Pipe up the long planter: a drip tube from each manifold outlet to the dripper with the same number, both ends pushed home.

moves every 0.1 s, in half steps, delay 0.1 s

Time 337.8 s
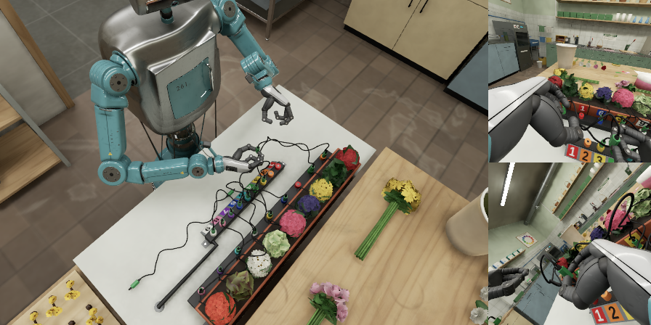C561 R525730396573496568568497427002t518534606i518557608m506545563e402737378 L536715411489569429402503518012t518473607i517434607m506457574e535736501

L447512447512518502500
L465524454506510503500
L479530464502504502500
L489524478
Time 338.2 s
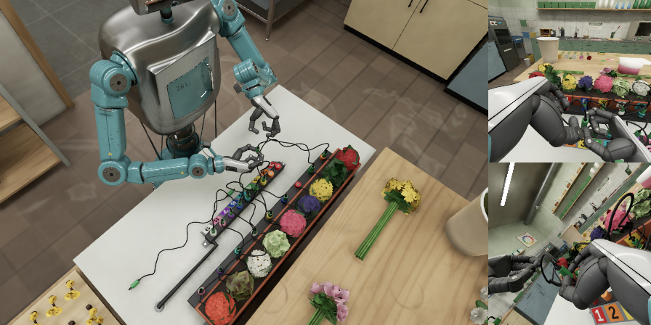C561 R525730396573496568568497427002t518534606i518557608m506545563e402737378 L525718401481574436404500529012t518473607i517434607m506457574e532734488

hold
hold
hold
hold
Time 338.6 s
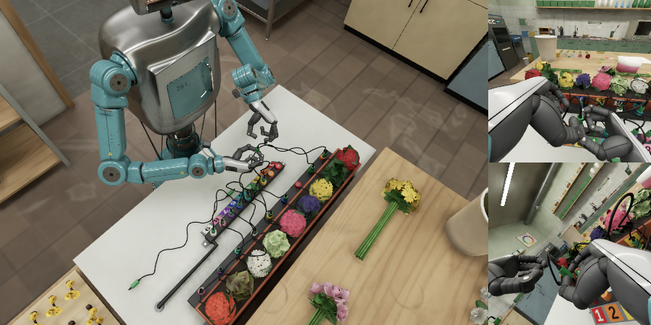C561 R525730396573496568568497427002t518534606i518557608m506545563e402737378 L524721399480574436404500529012t518473607i517434607m506457574e531735487

L500502500
L500504500i500501501
L500504498
hold
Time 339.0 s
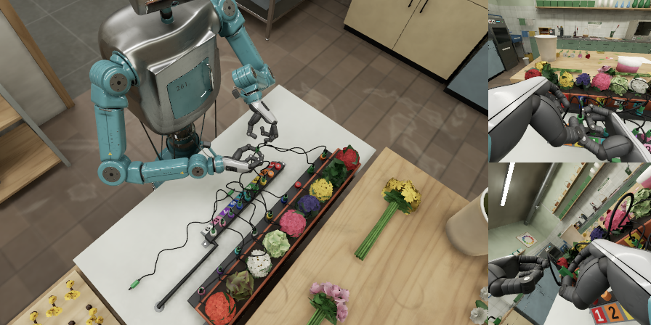C561 R525730396573496568568497427002t518534606i518557608m506545563e402737378 L524721399480574436404500529012t518472607i517434608m506457574e531735488

L500500500
hold
Li500500499
L492504501500500498500e508494501
L482506501503500496500e510490498
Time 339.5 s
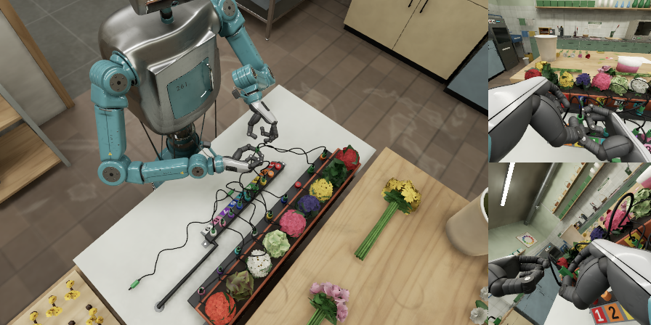C561 R525730396573496568568497427002t518534606i518557608m506545563e402737378 L524721399480574436404500529012t518472607i517434608m506457574e531735488

L482510497e509492497
L487514490e507494497
L496516487e504498499
L502514486
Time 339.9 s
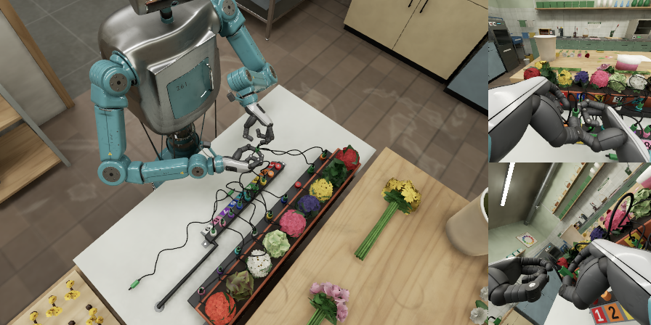C561 R525730396573496568568497427002t518534606i518557608m506545563e402737378 L521724398482575437404501529012t517472607i517434608m506457574e532733487

L506514485
L508514485
L506512487
L504512488
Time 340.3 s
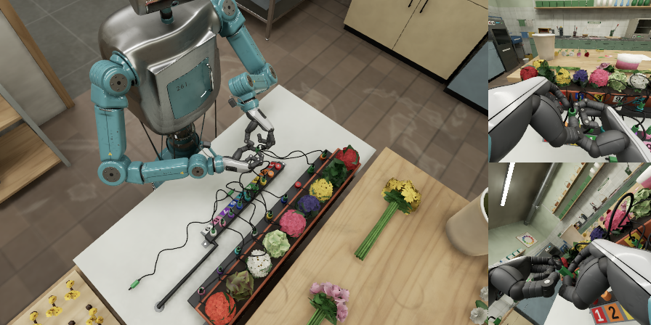C561 R525730396573496568568497427002t518534606i518557608m506545563e402738378 L522727395482575437404501529012t517472607i517434607m506457574e532733487

L499508492
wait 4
Lt500499500
Lt500495500i500505501
hold
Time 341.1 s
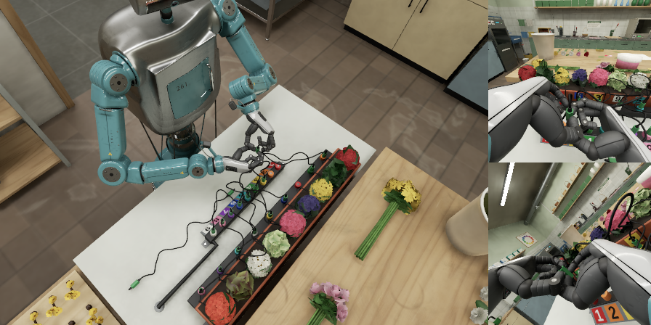C561 R525730396573496568568497427002t518534606i518557608m506545563e402738378 L522728394481575437404501529012t517472607i517434607m506457574e532734487

Li501505500
Lt500498500i501506500
Li501506500
Lt500498500i500506500
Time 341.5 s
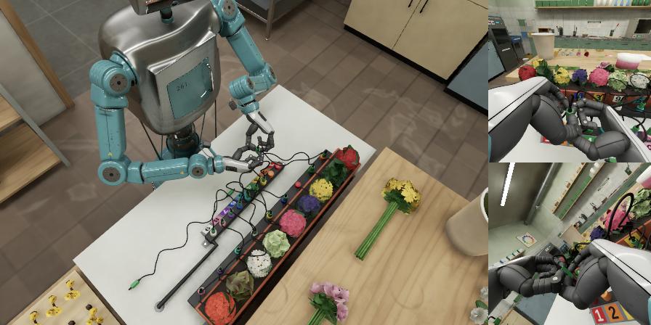C561 R525730396573496568568497427002t518534606i518557608m506545563e402738378 L523728394482575437404501529004t518467607i518439608m506457574e532734487

Li500500499
Lt501494497i502508496m500500499
Lt502488493i503514491m500500497
Lt502484490i504518488
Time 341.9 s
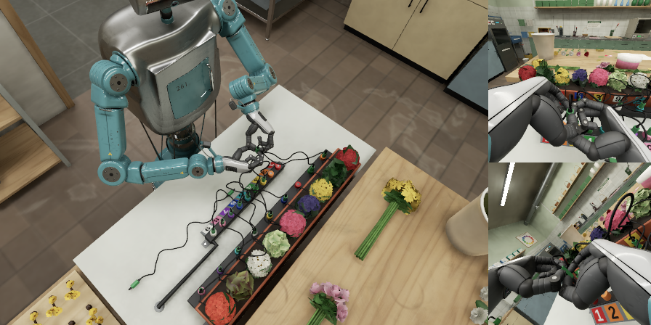C561 R525730396573496568568497427002t518534606i518557608m506545563e402738378 L523728394481575437404501529002t518466607i519442609m506457574e532734487

Li503518489m500500497
Lm500500497
Lm500500497
Lt502483490i504518488m500500497
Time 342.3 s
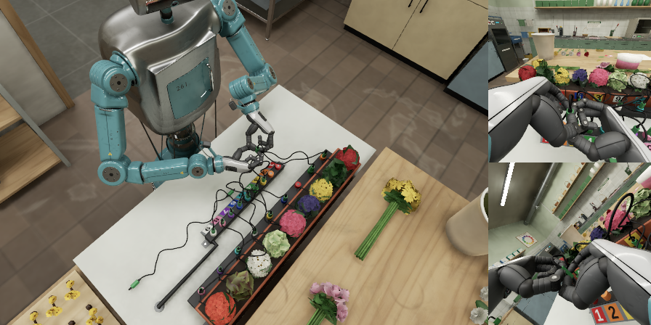C561 R525730396573496568568497427002t518534606i518557608m506545563e402738378 L523728394482575437404501529001t517466606i518442609m506457570e532734487

hold
Rt502515492i503486492m500500501 Lm500500497
Rt501506496i501495496m500499505
Rt500497499i500505499m500499508 Lm500500497
Rt500494500i499509500m500499506
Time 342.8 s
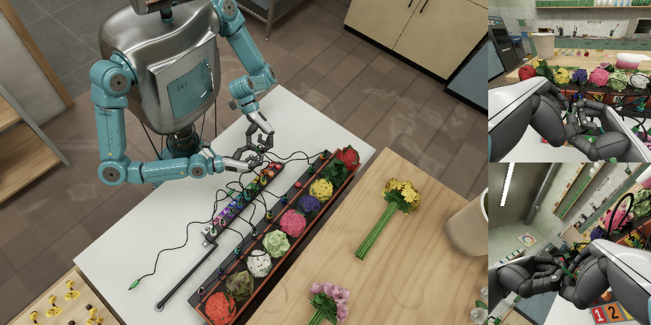C561 R525730396573496568568497427002t518534606i518557607m506544566e402738378 L523728394482575437404501529001t517466606i518442609m507457566e532734487

Rt500493501i499510501
Rt499494501i499506501m500500502 Lm500499499
Rt500499500i500501500m500500504
Ri500499500
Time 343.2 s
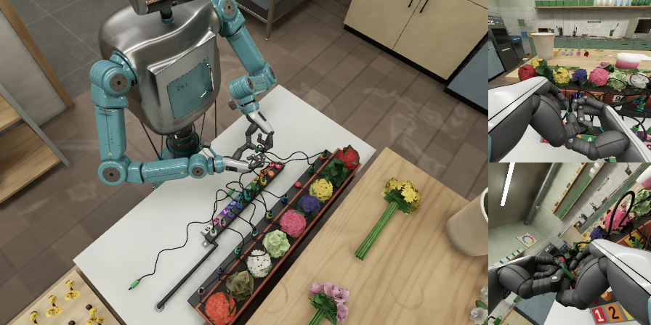C561 R525730396573496568568497427014t517527607i518567608m506544571e402738378 L522728394481575437404501529001t517466606i518442609m507456564e532734487

R489500492
R472502482t500501500m500500501
R451504464498500502500
R431506449495502505500
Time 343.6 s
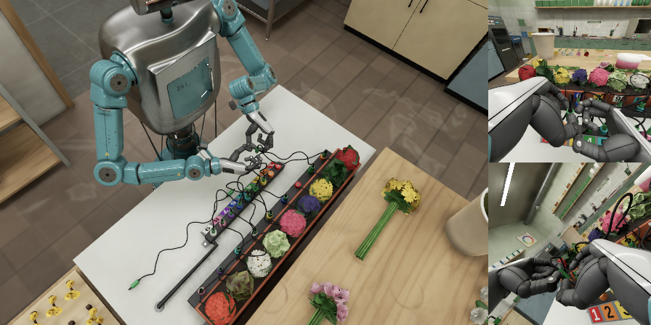C561 R521730394573496568568497427012t518528606i518566608m506544574e399736377 L523728394481575437404501529002t517466606i518442609m507456563e532734487

R427500446490504513500 L506504499500496498500
R440494454482504524500 L512508498500492498500
R455490463477506529500 L523512495500484500500
R466488470475506529500e469418453 L533518493498476500500
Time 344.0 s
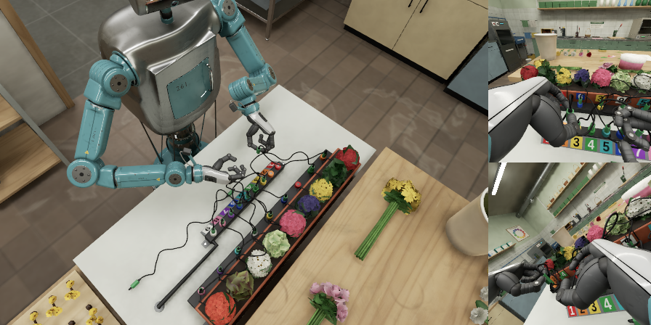C561 R507730383575512565566497425012t518528606i518566608m506544574e385725369 L524729393485575436403502525002t517466606i518442609m507456563e531734487

R471490475475506529500e480418456 L542526492498472500500
R474488474473508530500 L546536491498468500500
R473488476473508530500 L542544488498472500500
R473488476475506531500 L534554489498478498500e490508502
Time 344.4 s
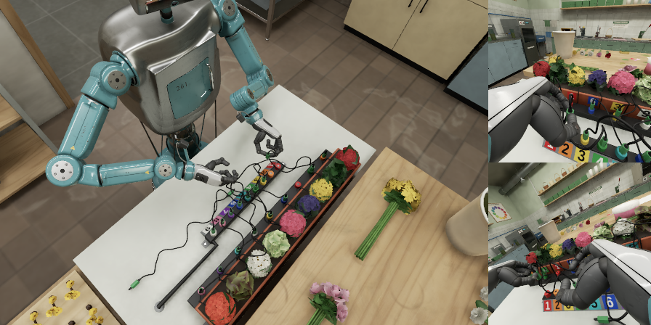C561 R501729377573540556562497422012t518528606i518566608m506544574e379708360 L534735391498575433400502504002t517466606i518442609m507456563e529735486

R473490476475506531500 L526560492500486498500
R475490478475506531500 L515560494500494500500
R475490478475506529500 L507554495
R475488478475508529500 L505544497
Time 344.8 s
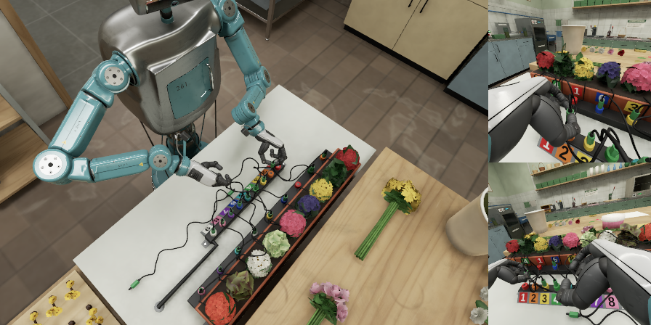C561 R495728371563564543559496419012t518528606i518566608m506544574e378696357 L539748389504574433400502496002t517466606i518442609m507456563e526737487

R475488478475508531500 L504528499
R477490478475506531500 L502514500
R477492476475506531500
R477492476475508529500
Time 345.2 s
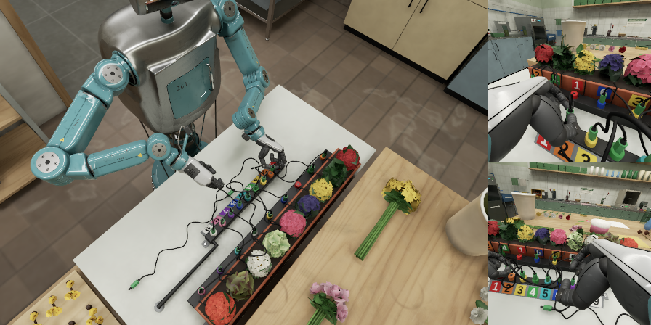C561 R489726366549583526556493417012t518528606i518566608m506544574e380692355 L539753389504574433400502496002t517466606i518442609m507456563e525739489

R479492481478508527500
R484494483482506522500
R490496488488502514500
hold
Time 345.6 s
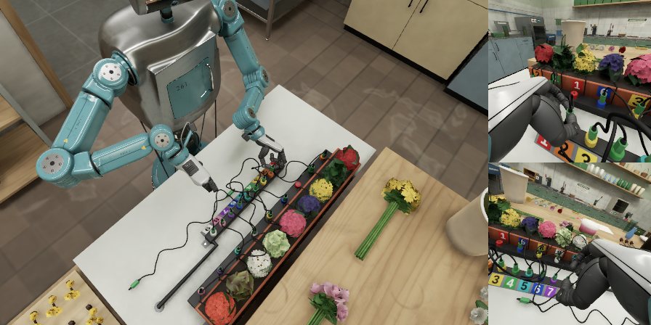C561 R484725361534593511553491416012t518528606i518566608m506544574e385691353 L539753389504574433400502496002t517466606i518442609m507456563e525739489

hold
L500500500500498500500
L500510498498498500500
L498518498
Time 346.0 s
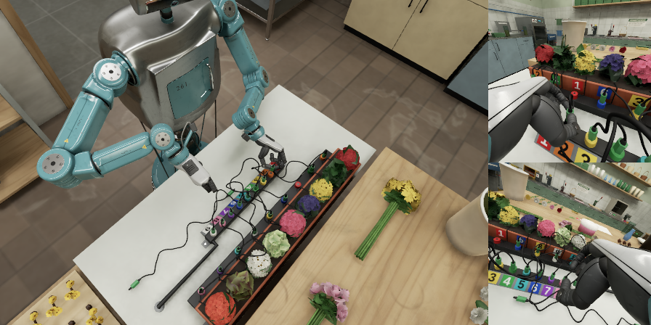C561 R484725361533594510554490416012t518528606i518566608m506544574e385691353 L539753389505574433400502495002t517466606i518442609m507456563e525739489

L498514500498498500500
hold
hold
hold
L503502505e509496505
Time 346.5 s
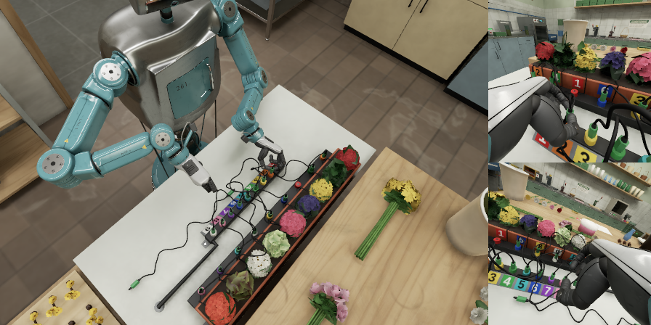C561 R484725361533594510554490416012t518528606i518566608m506544574e385691353 L539755389506573432400502494002t517466606i518442609m507456563e524740490

L509502507
L512500512
L512500512
hold
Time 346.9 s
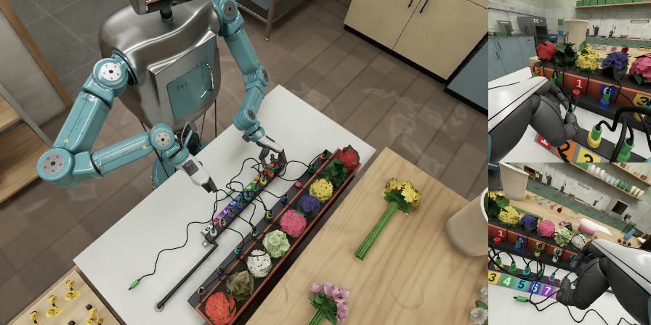C561 R484725361533594510554490416012t518528606i518566608m506544574e385691353 L541755390506573432400502494002t517466606i518442609m507456563e525739491

hold
L497500495
L491498491
L488498488
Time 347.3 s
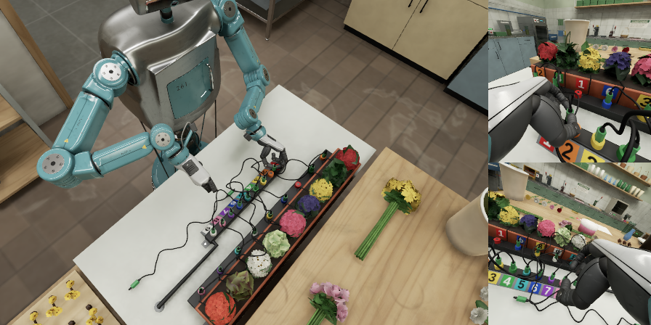C561 R484725361533594510554490416012t518528606i518566608m506544574e385691353 L541755391506573432400502494002t517466606i518442609m507456563e526740492

L490500488
L493500493
hold
hold
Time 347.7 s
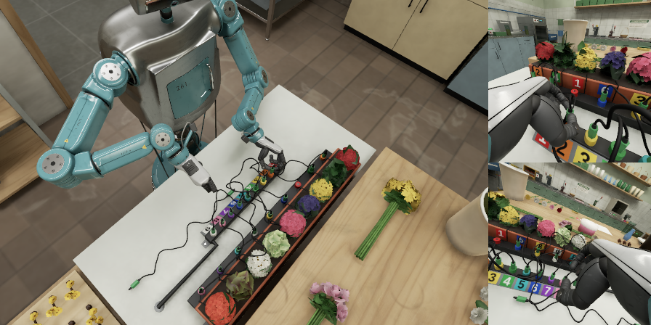C561 R484725361533594510554490416012t518528606i518566608m506544574e385691353 L539755389506573432400502494002t517466606i518442609m507456563e524740490

hold
L502500500500510500500
L502500500500520500500
L502498500500528500500
L502500500500532500500
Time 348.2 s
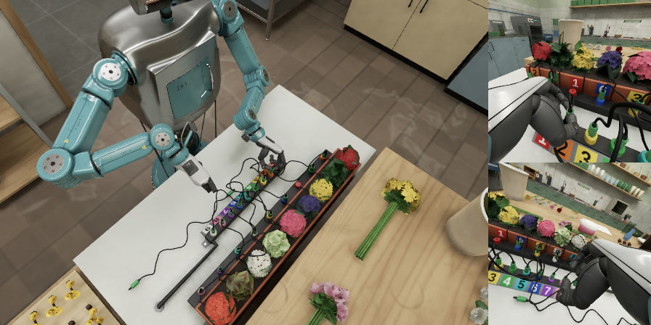C561 R484725361533594510554490416012t518528606i518566608m506544574e385691353 L539755389501573432400503501002t517466606i518442609m507456563e526739492

L502500498500534500500e540482530
L502500498500532502500
L502500500500530502500
L502498500500528500500
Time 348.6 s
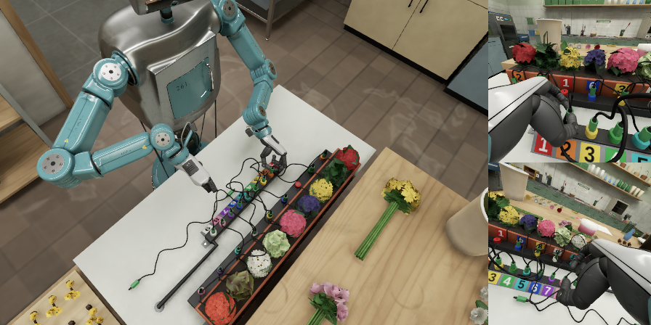C561 R484725361533594510554490416012t518528606i518566608m506544574e385691353 L539755389485574434403502525002t517466606i518442609m507456563e533736498

L502500502500518500500
L500500500
hold
hold
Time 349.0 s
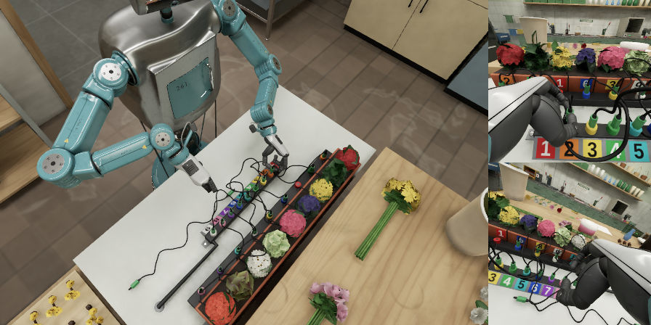C561 R484725361533594510554490416012t518528606i518566608m506544574e385691353 L539755389476573437407502538002t517466606i518442609m507456563e537734501

hold
Lt503480488i505521486m500499499
L502502500498500500500t503478486i505523483
L502506500t503477485
L502510500i506524481
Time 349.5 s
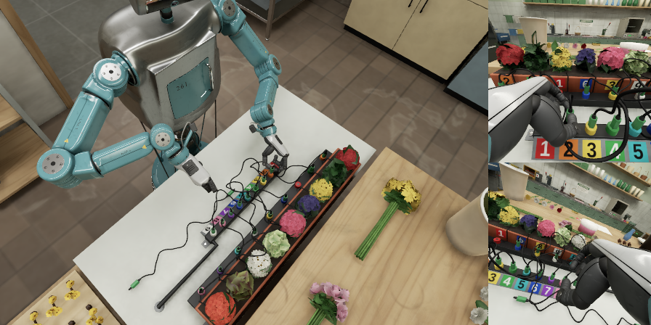C561 R484725361533594510554490416012t518528606i518566608m506544574e385691353 L539755389476573436407502538002t517466607i518443609m506455563e537734501

L500512500500500498500t503476484
L498512500
L500516502502500500500
L502520502504500501500
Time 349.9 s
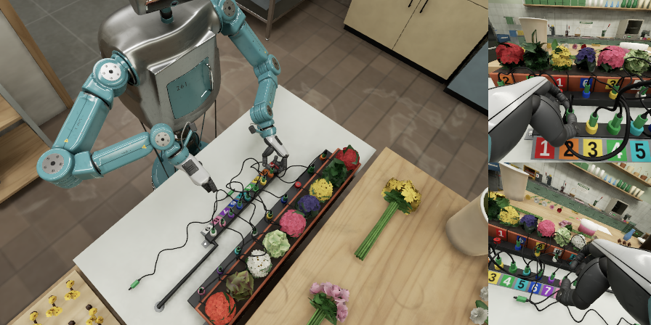C561 R484725361533594510554490416012t518528606i518566608m506544574e385691353 L539756389477573436407504538002t517466607i518443609m506455563e536734501

L502522502
L500520502
hold
hold
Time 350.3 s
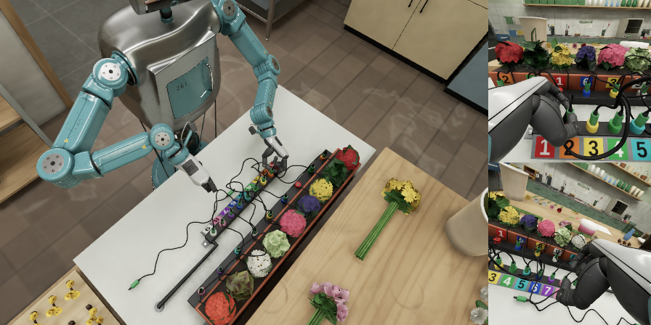C561 R484725361533594510554490416012t518528606i518566608m506544574e385691353 L539758389477573436407504538002t518466607i518443609m506455563e536734501

L500512500t502478486i505522484m500500501
L500506500500500500500t501488493i503512491m500501505
Lt499499498i500499497m500502510
L500506500t499504500i499494498m500500508
L500502500493500503500i499493499
